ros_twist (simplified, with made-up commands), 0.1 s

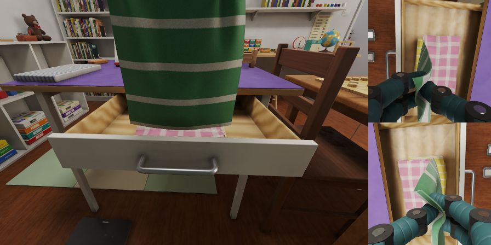R 493 -53 1013, 13 0 -99, -99 0 -13, 0, tips 0 1 144, 12 7 148, -12 9 143. L 488 124 1011, 13 0 -99, 99 1 13, 0, tips 0 -2 143, 12 -10 145, -12 -11 145. Base. Head 3 29. Camera 184 4 917, 88 4 -48, 5 -100 0

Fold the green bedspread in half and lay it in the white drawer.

right_twist: {linear: {x: 0.006, y: 0.002, z: -0.065}, angular: {x: 0.04, y: 0.06, z: 0.00}}
right_gripper: {position: 0.000}
right_thumb: {thumb_x: 0.000, thumb_y: 0.000, thumb_z: 0.000}
right_index: {index_x: 0.000, index_y: 0.000, index_z: 0.000}
right_middle: {middle_x: 0.000, middle_y: 0.000, middle_z: 0.000}
left_twist: {linear: {x: 0.005, y: 0.001, z: -0.060}, angular: {x: 0.01, y: 0.06, z: 0.00}}
left_gripper: {position: 0.000}
left_thumb: {thumb_x: 0.000, thumb_y: 0.000, thumb_z: 0.000}
left_index: {index_x: 0.000, index_y: 0.000, index_z: 0.000}
left_middle: {middle_x: 0.000, middle_y: 0.000, middle_z: 0.000}
cmd_vel: {linear: {x: 0.000, y: 0.000}, angular: {z: 0.00}}
head: {pan: 0.00, tilt: 0.00}
